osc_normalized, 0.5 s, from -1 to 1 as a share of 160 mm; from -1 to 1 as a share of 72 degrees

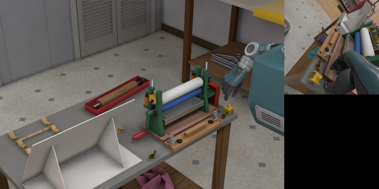R 510 -370 91, 21 -1 -98, 4 100 0, 22, tips 15 21 125, 15 72 126, 6 44 74, -9 40 66, -21 39 60. Base. Camera -491 1057 1116, 64 -57 -51, -67 -74 -1

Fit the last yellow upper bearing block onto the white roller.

[0.001, -0.006, -0.021, 0.002, 0.001, 0.001, 0.55, 0.000, 0.000, 0.000, 0.000, 0.000, 0.000, 0.000, 0.000, 0.000, 0.000, 0.000, 0.000, 0.000, 0.000, 0.000, 0.000, 0.000, 0.000]
